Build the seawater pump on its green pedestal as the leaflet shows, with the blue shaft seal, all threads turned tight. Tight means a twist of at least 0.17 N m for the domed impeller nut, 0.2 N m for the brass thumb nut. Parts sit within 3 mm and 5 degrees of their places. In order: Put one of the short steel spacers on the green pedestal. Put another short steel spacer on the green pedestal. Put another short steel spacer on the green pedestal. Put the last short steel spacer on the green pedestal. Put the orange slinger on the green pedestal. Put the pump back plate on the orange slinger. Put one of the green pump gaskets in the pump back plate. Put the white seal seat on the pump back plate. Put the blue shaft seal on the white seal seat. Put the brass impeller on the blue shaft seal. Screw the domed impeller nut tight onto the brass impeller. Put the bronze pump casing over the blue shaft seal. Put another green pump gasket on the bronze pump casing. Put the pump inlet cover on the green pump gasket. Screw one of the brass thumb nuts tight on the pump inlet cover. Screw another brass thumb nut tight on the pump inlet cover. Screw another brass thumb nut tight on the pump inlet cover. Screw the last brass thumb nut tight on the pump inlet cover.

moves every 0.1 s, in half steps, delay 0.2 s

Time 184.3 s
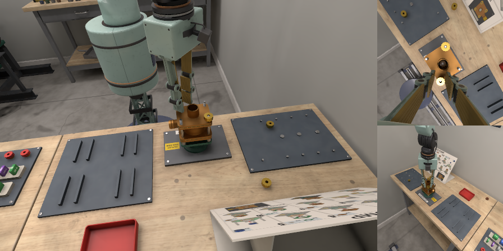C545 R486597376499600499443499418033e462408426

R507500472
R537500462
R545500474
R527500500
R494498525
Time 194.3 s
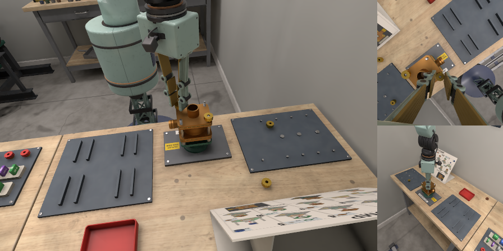C545 R486598375500600500423500564025e462409425

R500502500500582500500
R500502500500584500500
R500502500500586500510
R500502500500564500505
R500500500500532500500
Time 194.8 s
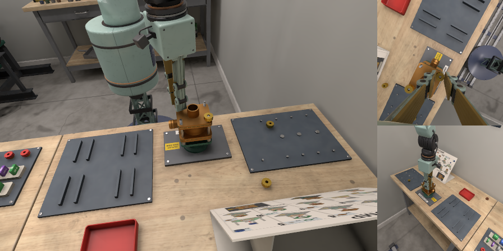C545 R486598375500600500473500596027e462409425

hold
hold
R502486499
R500464500
R501454502500488500500
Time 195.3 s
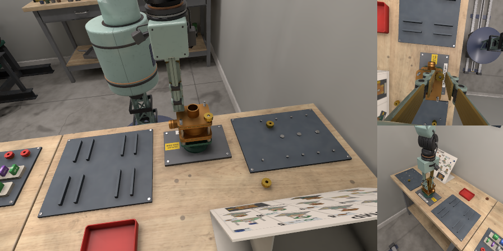C545 R486598375500600500494500600032e462409426

R506464501500472500512
R517480500502452499500
R532488503503438500500
R549494506500430500500
R565500506500428500500
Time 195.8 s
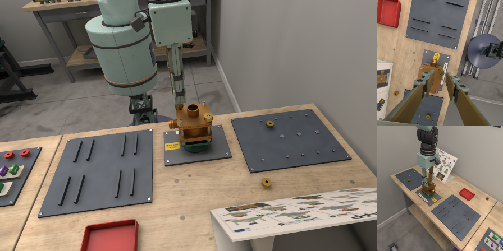C545 R489589375500600500464500593044e461405431

R579504506500428500500
R590510507500428500500
R599516508499428498500
R603518510500430497500
R606522508500432497500
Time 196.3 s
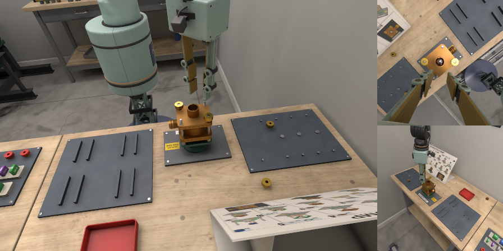C545 R508590377499600500417499556044e474409433

R609528508500432497500
R606534511500432497500
R604538509499432496500
R602542509501432494500
R599548508501430494500
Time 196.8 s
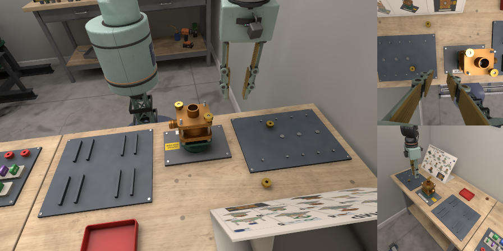C545 R538598380498600500400498490044e493419432

R589556506499428496500
R580560507499428496500
R565564506499428496500
R548570504499428496500
R530570503499438496500
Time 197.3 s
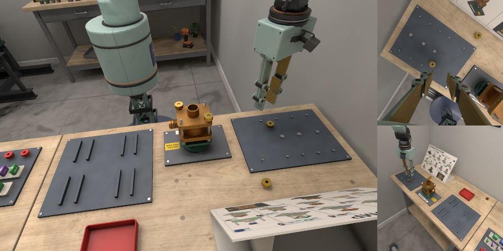C545 R559611382498600500423499436044e510433430

R514562499499456496500
R504542499499476496500
R499518498
hold
hold
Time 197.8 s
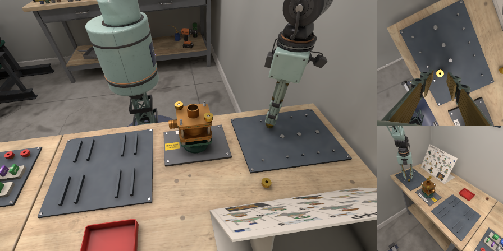C545 R565626382499600500456500410044e517443426

R500500500500498500500
R502504499500486500500
R502508499500472500500
R500510500500466500500
R500508500500464500500
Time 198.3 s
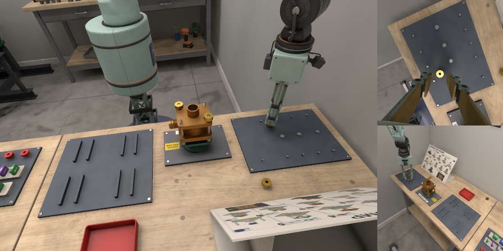C545 R565626382500600500465500406044e517443426

R500506500500464500500
R502508499500466500500
R500510500500466500500
R500510500500468500500
R500514500500478500500
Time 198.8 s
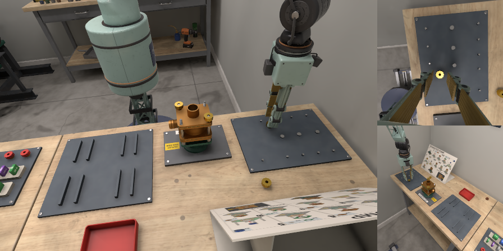C545 R565628382500600500493500400044e518444425

R500520500
R500520500
R500514500
R500506500499500498500
hold
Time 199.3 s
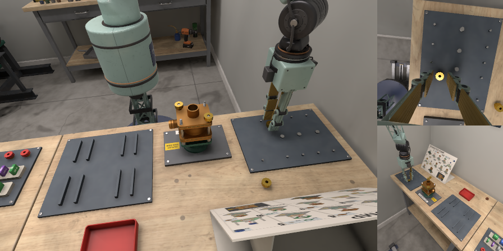C545 R565632382500600500506500400044e519447424

hold
R500500500500500500472
R500500500
hold
hold
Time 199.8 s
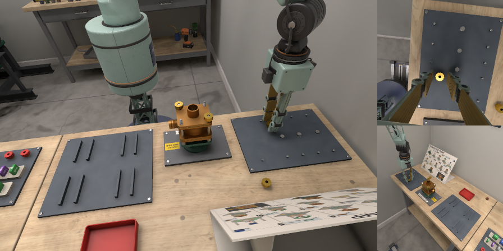C545 R565633382500600500506500400029e519447424

hold
hold
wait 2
R497474500500486500500
R487446500500470500500
R463422498500454500500
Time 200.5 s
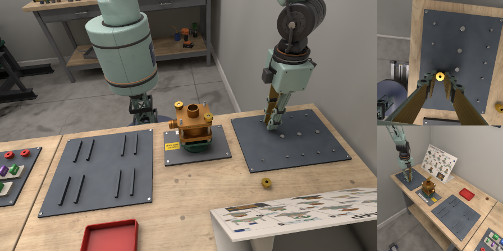C545 R565631382500600500510500400024e518446424

R439420496501442502500
R422422493501440502500
R412426493502444503500
R408434494502448503500
R404438492504450505500
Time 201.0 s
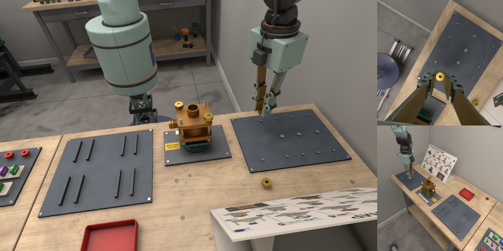C545 R547609380502600499559498419024e503428428

R403442490501452504500
R401444492501450504500
R400448493501448504500
R398452491501444504500
R403464490501436504500
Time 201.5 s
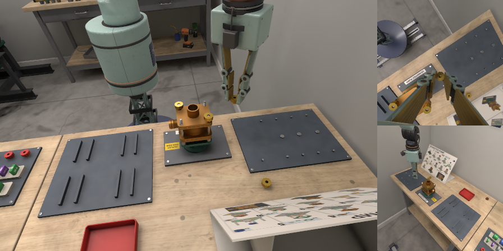C545 R521595378502600499589498454024e483413432

R417476492501434504500
R444496495501442504500
R470512497501456504500
R492516499501476504500
R497508500500492503500
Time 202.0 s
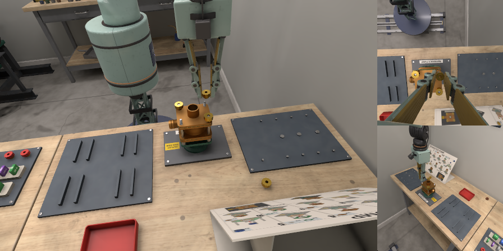C545 R506591377502600500600498500024e471408432

R500500500
hold
hold
R500504500
R500510500
R500512500
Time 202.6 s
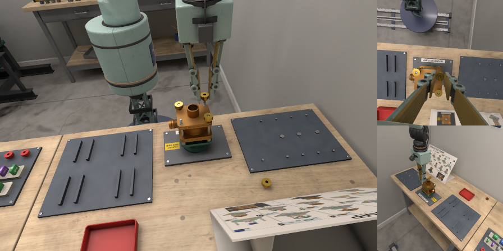C545 R506592377500600500600500503024e472409431

R498512501
R498510501
R500510500
R502510499
R500510500
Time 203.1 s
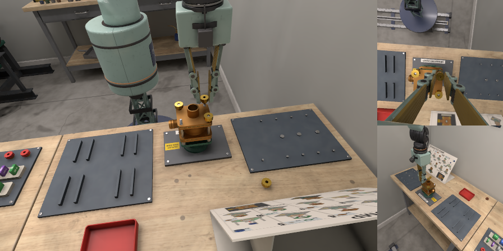C545 R506596377500600500600500503024e473410429

R500508500
R500504500
hold
hold
R500502500500534500500
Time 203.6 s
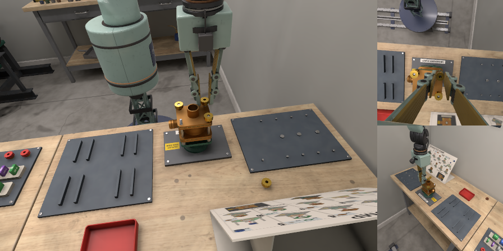C545 R506597377500600500600500503024e474411428

R500502500500568500500
R500502500500584500500
R500502500500584500500
R500502500500582500510
R500502500500556500508
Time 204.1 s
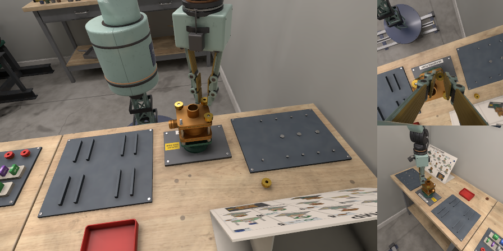C545 R506597377500600500583500445024e474411428

R500502500500524500500
hold
R499500498
R496500488
R492500476
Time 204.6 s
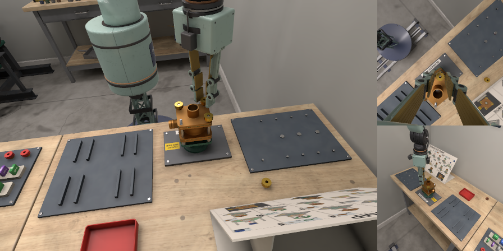C545 R506597377500600500572500431032e474411428

R506500495
R531500524
R529498538
R506498528
R473500498
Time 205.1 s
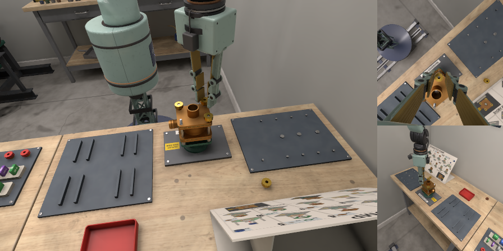C545 R509597379500600500572500431032e475411429

R457500470
R468500461
R497500472
R528500501
R541502532
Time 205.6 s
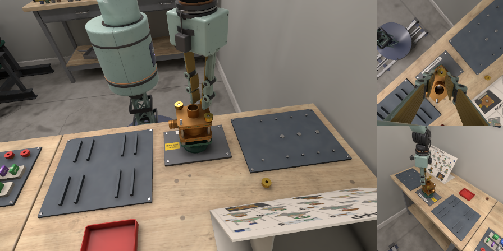C545 R504597374501600500572499431032e472412426

R532500539
R504500529
R473500498
R457498470
R470500460
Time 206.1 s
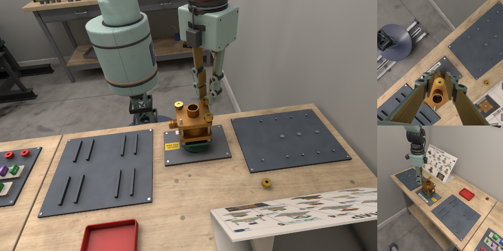C545 R507597379500600499572499431034e475411430

R497500472
R527500502
R541500532
R529500538
R505500526
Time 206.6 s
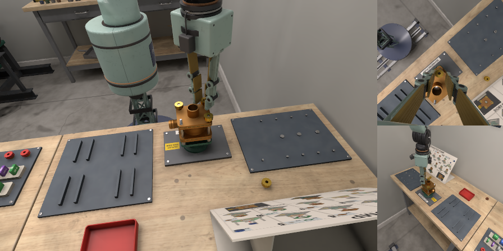C545 R507597377500600501572501431033e474412428

R473500498
R457498470
R470500463
R497500472
R527500502
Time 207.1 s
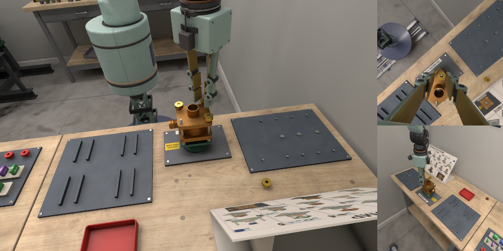C545 R503597375501600500572499431033e472411427

R543500530
R529498538
R506500528
R473500498
R457500470
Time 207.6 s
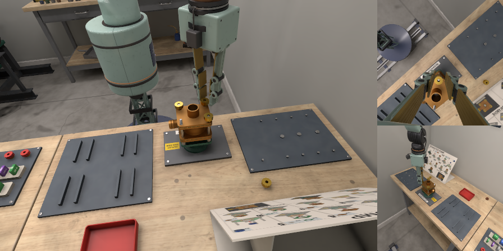C545 R508597380499600499572500431033e476411430

R468500461
R497500472
R528500501
R543502530
R530500537
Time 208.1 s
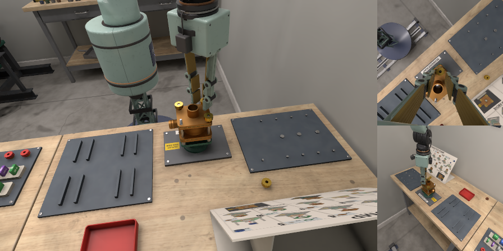C545 R506597375500600501572501431034e473412427

R504500529
R473500498
R457498470
R470500460
R497500472
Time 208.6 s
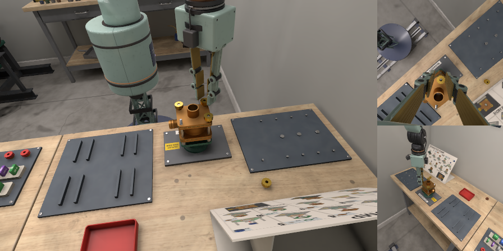C545 R505597377500600499572499431033e473411428

R527500502
R541500532
R530500540
R506500528
R473500498
